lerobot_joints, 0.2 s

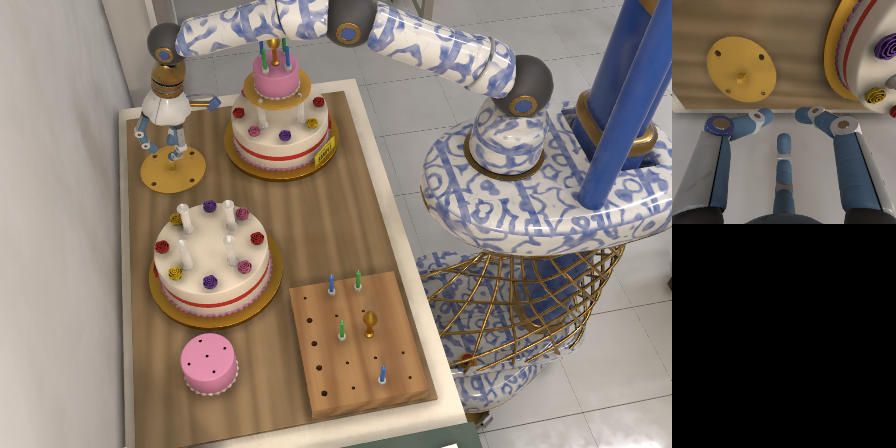R joints 16 61 3 47 2 61 -76, 723 -155 173, 20 2 -98, 48 87 12, 30, tips 0 -23 146, 20 12 147, -20 12 147. Torso joints 534. Base. Camera 580 899 1217, -12 -60 -79, -98 19 0
{"j1.pos": 15.8, "j2.pos": 61.3, "j3.pos": 3.0, "j4.pos": 46.6, "j5.pos": 1.6, "j6.pos": 60.9, "j7.pos": -76.1, "grip.pos": 21, "thumb_x.pos": 0.0, "thumb_y.pos": -22.5, "thumb_z.pos": 146.3, "index_x.pos": 20.2, "index_y.pos": 11.6, "index_z.pos": 147.0, "middle_x.pos": -20.0, "middle_y.pos": 11.7, "middle_z.pos": 146.7, "t1.pos": 534.0, "forward.pos": 0.0, "left.pos": 0.0, "turn_left.pos": 0.0}

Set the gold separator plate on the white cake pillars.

{"j1.pos": 20.2, "j2.pos": 65.6, "j3.pos": 3.3, "j4.pos": 43.3, "j5.pos": 2.2, "j6.pos": 57.9, "j7.pos": -78.5, "grip.pos": 21, "thumb_x.pos": 0.0, "thumb_y.pos": -22.8, "thumb_z.pos": 146.0, "index_x.pos": 20.2, "index_y.pos": 11.5, "index_z.pos": 147.0, "middle_x.pos": -19.9, "middle_y.pos": 11.6, "middle_z.pos": 146.7, "t1.pos": 533.9, "forward.pos": 0.0, "left.pos": 0.0, "turn_left.pos": 0.0}
